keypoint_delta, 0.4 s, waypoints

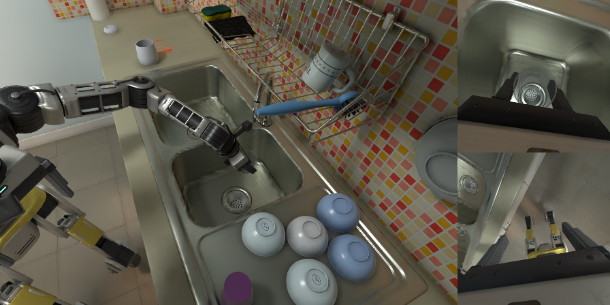R -307 372 171, 0 100 0, -35 0 -94, 110. L 60 667 517, 48 85 22, 42 0 -91, 60. Camera 1524, 0 76 64, 100 1 0

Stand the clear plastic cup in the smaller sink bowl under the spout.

R500500500 L509593503499500504503500496
